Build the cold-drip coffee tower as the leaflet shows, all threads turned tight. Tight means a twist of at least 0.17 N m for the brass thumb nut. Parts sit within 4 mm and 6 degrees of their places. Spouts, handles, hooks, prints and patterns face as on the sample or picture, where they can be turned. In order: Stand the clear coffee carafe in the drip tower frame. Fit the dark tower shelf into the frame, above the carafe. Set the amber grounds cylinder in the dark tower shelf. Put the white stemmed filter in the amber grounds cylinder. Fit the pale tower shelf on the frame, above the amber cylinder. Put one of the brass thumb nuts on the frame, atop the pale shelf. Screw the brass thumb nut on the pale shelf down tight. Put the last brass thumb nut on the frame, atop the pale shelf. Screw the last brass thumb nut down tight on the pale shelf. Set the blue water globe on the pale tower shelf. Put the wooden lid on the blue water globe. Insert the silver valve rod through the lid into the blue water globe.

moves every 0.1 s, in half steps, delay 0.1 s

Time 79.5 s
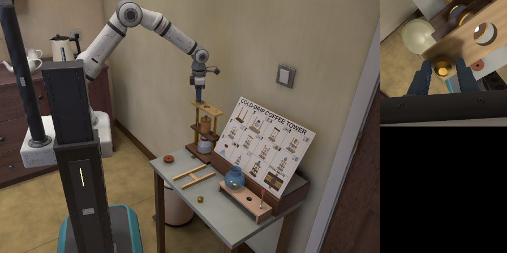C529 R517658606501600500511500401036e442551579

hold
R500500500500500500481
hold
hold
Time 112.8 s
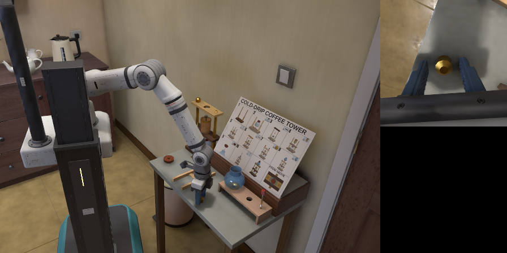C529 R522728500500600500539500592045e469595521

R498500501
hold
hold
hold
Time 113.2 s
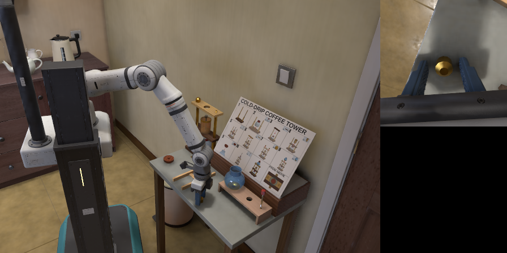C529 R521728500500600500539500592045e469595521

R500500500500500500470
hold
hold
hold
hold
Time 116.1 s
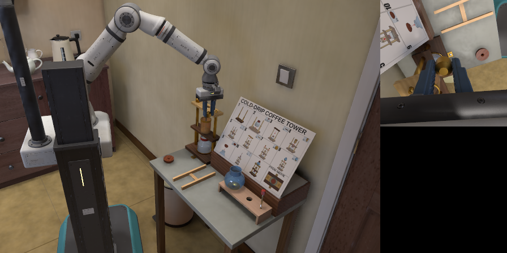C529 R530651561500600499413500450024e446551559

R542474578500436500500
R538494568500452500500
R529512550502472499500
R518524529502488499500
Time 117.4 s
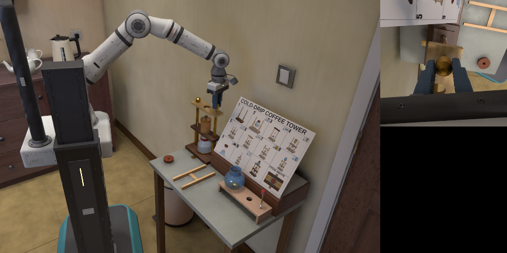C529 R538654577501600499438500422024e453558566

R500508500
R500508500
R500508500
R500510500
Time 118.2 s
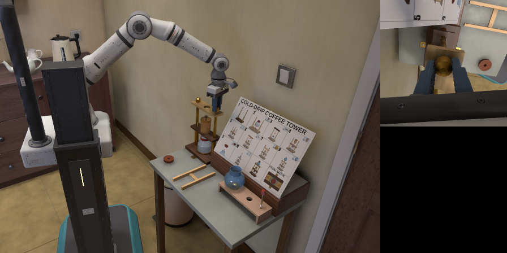C529 R539658577501600499438500422024e454560566

hold
R500502500
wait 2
R500502500500522500500
R500502500500548500500
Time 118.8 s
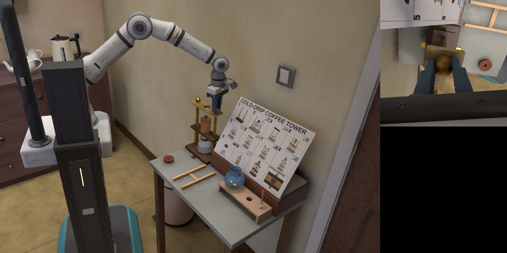C529 R539658577501600499438500422024e454560566

R500502500500576500500
R500502500500598500500
R500502500500608500500
R500502500500608500500
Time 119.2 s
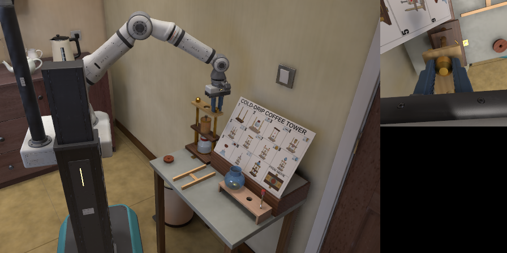C529 R538658577501600499407500463024e454560566

R500502500500608500500
R500502500500608500500
R500502500500610500500
R500502500500610500500
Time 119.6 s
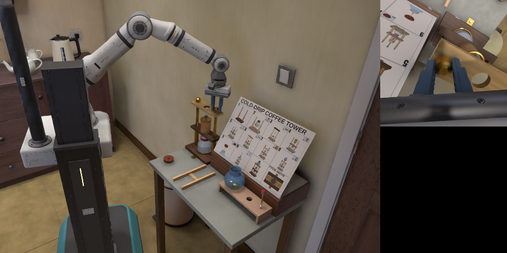C529 R538658577500600499409501542024e455560566

R500502500499608498500
R500502500499608498500
R500500500500608500500
R500500500500608500500
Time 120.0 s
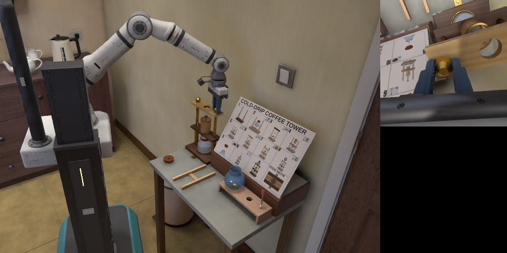C529 R538658577501600499468501595024e454560566

R500500500500608500500
R502500499500610500500
R502500499499610498500
R502500499499608498500
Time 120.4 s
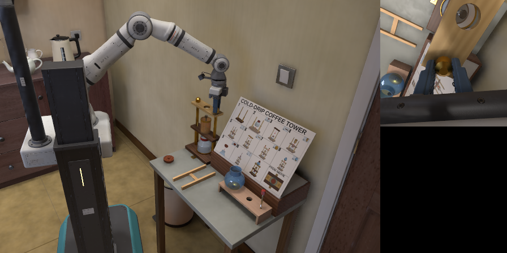C529 R538658577500600499547500588024e455560566

R502500499500608500500
R500500500500608500500
R500500500500608500500
R500500500500608500500
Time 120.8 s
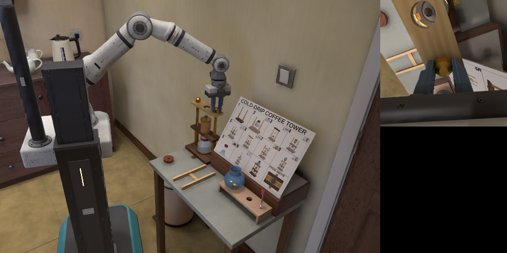C529 R538658577500600499596500527024e455560566

R500500500500610500500
R500500500500610500500
R500500500499608498500
R500500500500604500500
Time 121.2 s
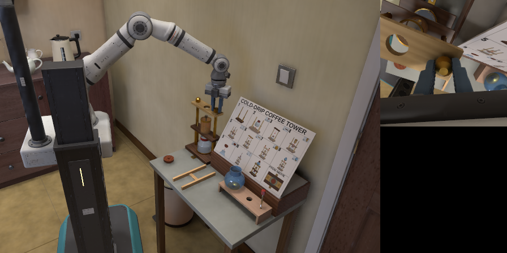C529 R538658577500600499586499448024e455560566

R500500500500586500500
R500500500499562498500
R500500500500534500500
hold
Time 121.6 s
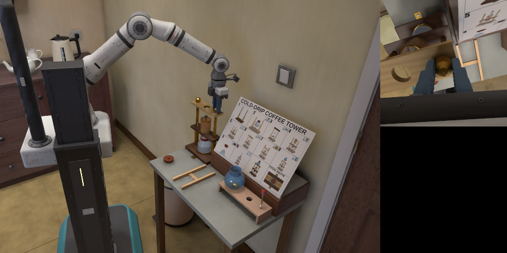C529 R539658577501600499536499407024e455560566

hold
R500500500500500500510
R500500500500500500509
hold
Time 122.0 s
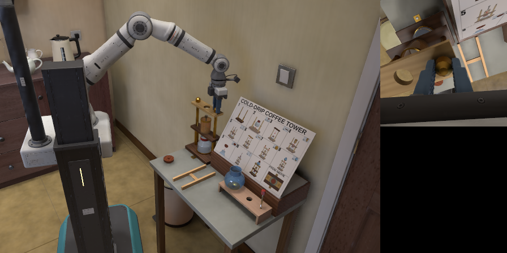C529 R539658577501600500533499406024e455560566

hold
R500500500500496500500
R500500500500474500500
R500500500500448500500
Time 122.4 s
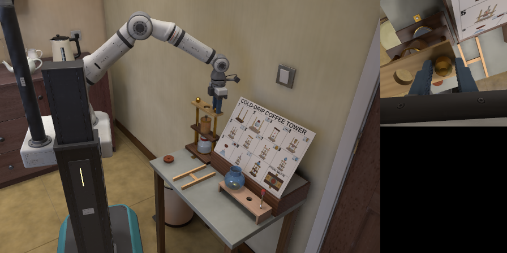C529 R539658577501600499534499406033e455560566

R500500500500420500500
R500500500500400500500
R500500500500390500500
R500500500500388500500
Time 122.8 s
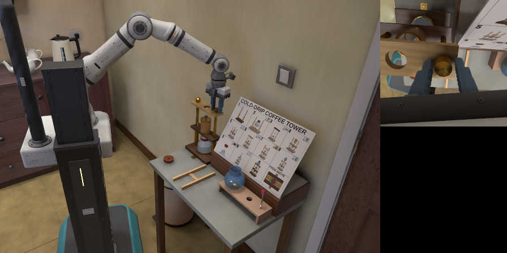C529 R539658577501600499579499438033e455560566

R500498500500388500500
R500498500500390500500
R500500500500390500500
R500500500500388500500
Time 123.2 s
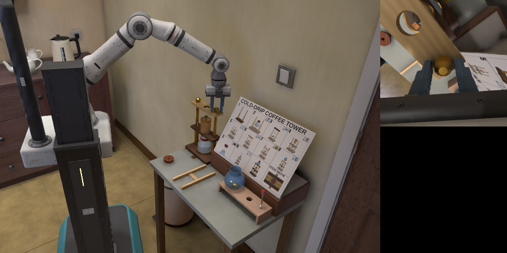C529 R539658577501600499599499517033e455560566

R498500501500388500500
R498500501500390500500
R500500500500390500500
R500500500498388501500
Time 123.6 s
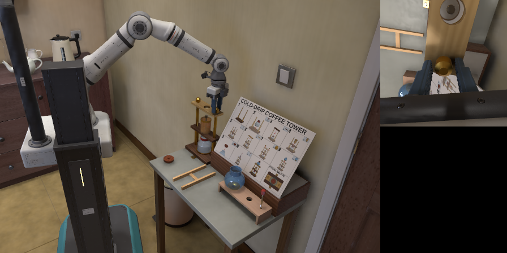C529 R538658577501600500554500584033e454560566

R500500500498388501500
R500500500500390500500
R500500500500390500500
R500498500500388500500
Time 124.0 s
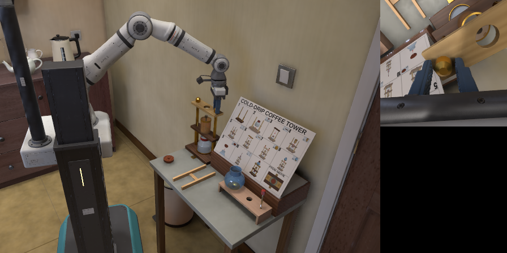C529 R539658577501600499475501597033e455560566

R500498500500388500500
R500500500500390500500
R500500500500390500500
R500500500500388500500
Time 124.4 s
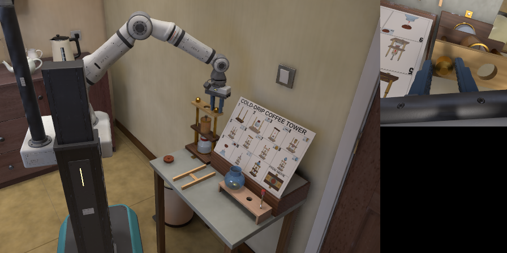C529 R539658577501600500411501547033e454560566

R500500500500388500500
R500500500500388500500
R500500500500390500500
R500500500500390500500
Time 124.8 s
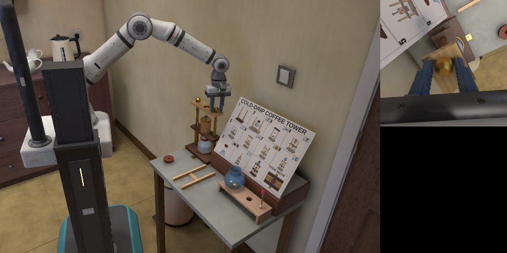C529 R539658577501600500406500466033e455560566

R500500500500388500500
R500500500500392500500
R498498501500410500500
R498498501499432498500
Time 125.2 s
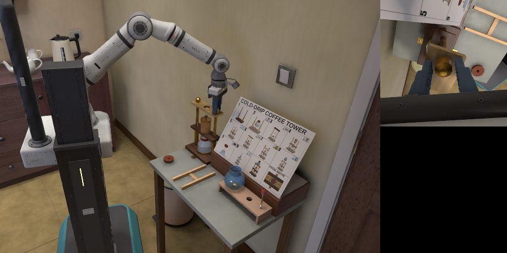C529 R539658577500600500469500405033e455560566

R500500500499462498500
hold
hold
R500500500500500500500
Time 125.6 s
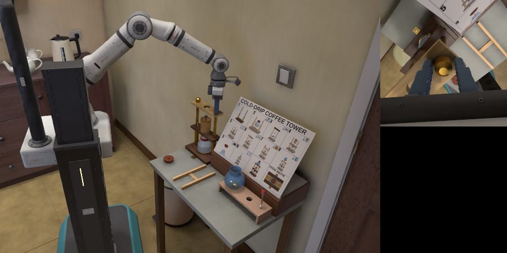C529 R539658577501600499492499400033e454560566

hold
R500500500500500500482
hold
hold
R500498500
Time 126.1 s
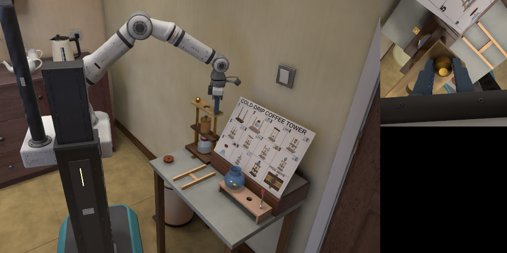C529 R539658577501600499493499400025e454560566

R500498500500504500500
R500498500500526500500
R500498500500552500500
R500498500500580500500
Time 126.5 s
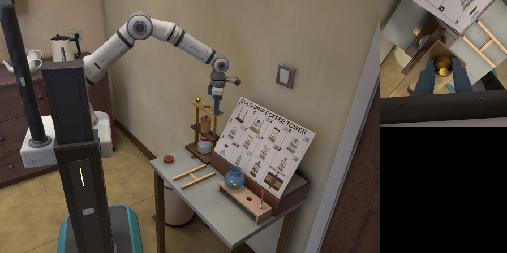C529 R539658577501600499485499401024e454560566

R500498500500600500500
R500498500500610500500
R500498500500612500500
R500498500502610499500
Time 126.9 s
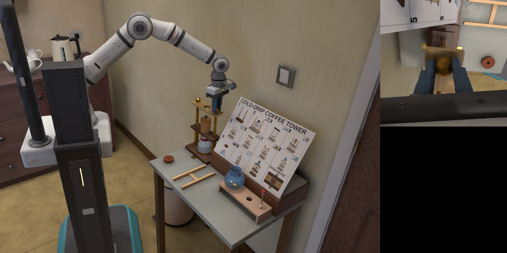C529 R539659577501600499425500434024e455560566

R500498500502610499500
R500498500500612500500
R501498502500612500500
R501498502499612498500
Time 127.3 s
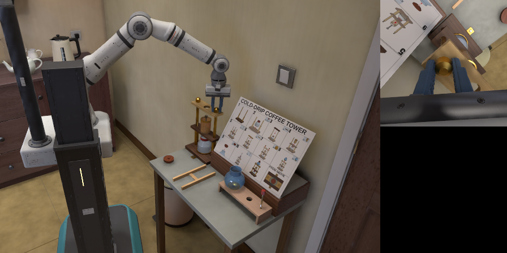C529 R538659577500600499401500511024e455560566

R501498502499610498500
R501498502500610500500
R501498502502612499500
R501498502499612498500
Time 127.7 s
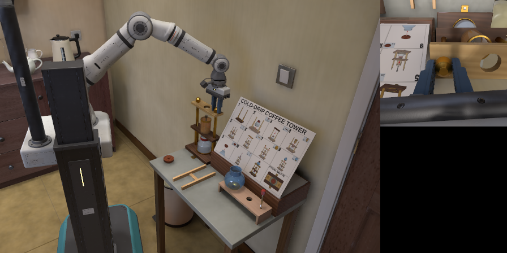C529 R538659577500600499441501580024e455560566

R503498501499612498500
R502498499499610498500
R502498499499610498500
R502498499499612498500
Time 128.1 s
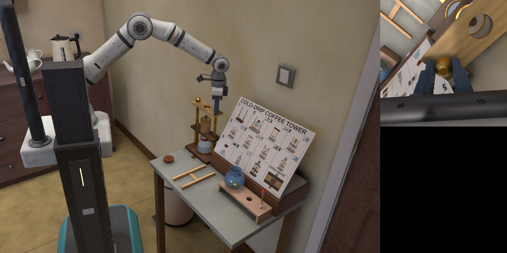C529 R538659577500600499520501598024e455560566

R502498499499612498500
R502498499499612498500
R502498499499610498500
R502500499500610500500
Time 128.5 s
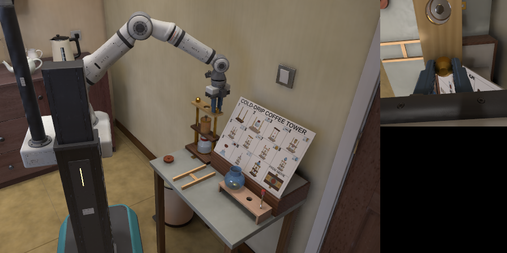C529 R538659577500600499586500551024e455560566

R502500499500612500500
R502498499499612498500
R500498500499612498500
R500498500500610500500
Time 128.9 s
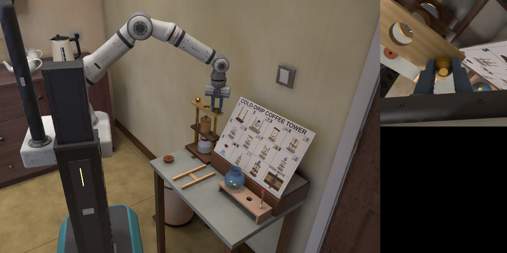C529 R538659577500600499596499471024e455560566

R500498500500608500500
R500498500499592498500
R500498500499568498500
R500498500500538500500
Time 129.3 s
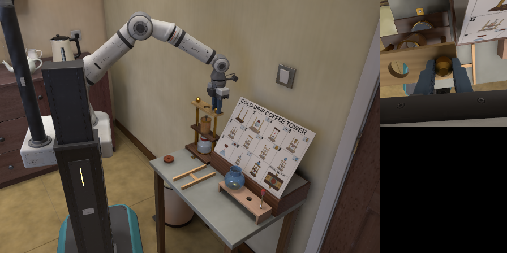C529 R539659577500600499549499413024e455560566

hold
hold
hold
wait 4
R500496500500500500510
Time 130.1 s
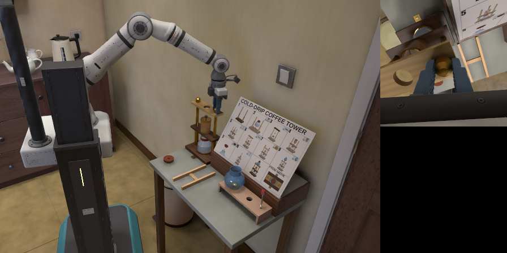C529 R539659577500600499534499406024e455560566

R500496500500500500509
hold
hold
R500502500500486500500
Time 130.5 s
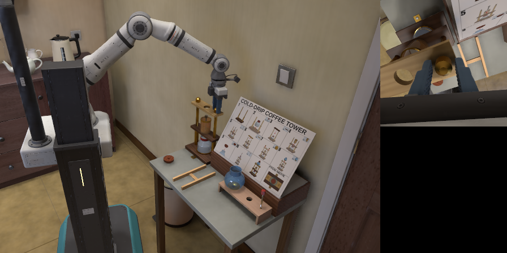C529 R539658577500600500534499406033e455560566

R498502501500462500500
R498500501500434500500
R500500500500408500500
R500500500500394500500
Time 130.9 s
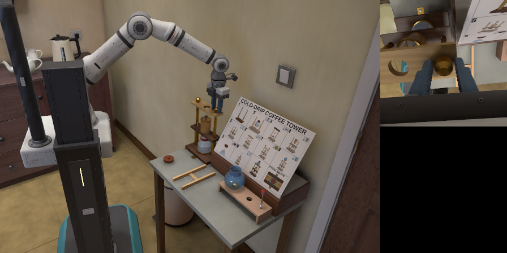C529 R538658577501600499565499424033e455560566

R500500500500390500500
R500498500500388500500
R500500500500388500500
R500500500500390500500
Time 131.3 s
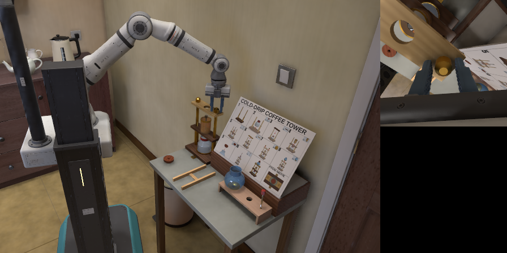C529 R539658577501600499600499496033e455560566

R500500500500390500500
R500500500500388500500
R500500500500388500500
R500500500500388500500
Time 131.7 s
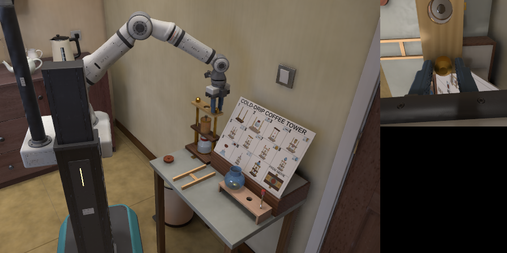C529 R539658577501600499570500571033e454560566

R500498500498390501500
R500498500498390501500
R498500501500388500500
R500500500500388500500
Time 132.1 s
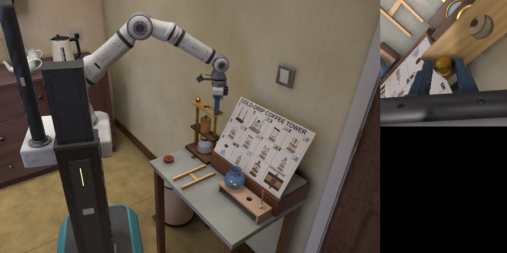C529 R539658577501600499495501600033e455560567

R500500500500390500500
R500500500500390500500
R500500500500388500500
R500498500500388500500
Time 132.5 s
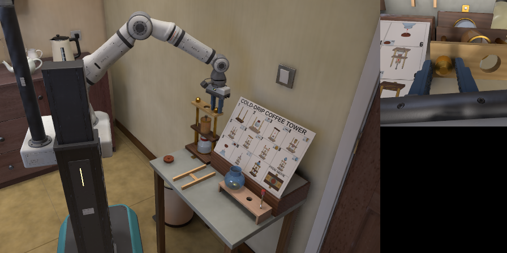C529 R539658577501600499423501564033e454560566

R500500500498390501500
R500500500498390501500
R498500501500388500500
R500500500500388500500
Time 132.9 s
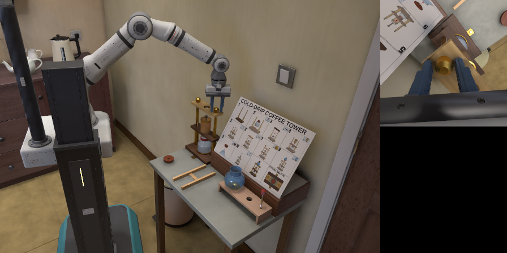C529 R539658577501600499403500476033e455560567

R500500500500390500500
R500500500500390500500
R500498500500388500500
R500498500500400500500
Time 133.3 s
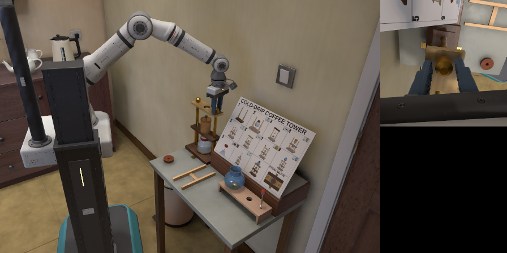C529 R539658577501600499453500412033e454560566

R500500500500420500500
R500500500500446500500
R500500500500476500500
hold
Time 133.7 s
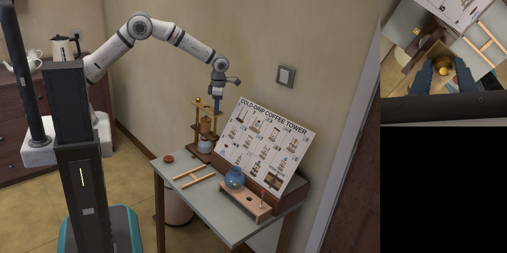C529 R539658577501600499492499400033e454560566

hold
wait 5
R500502500500500500482
hold
hold
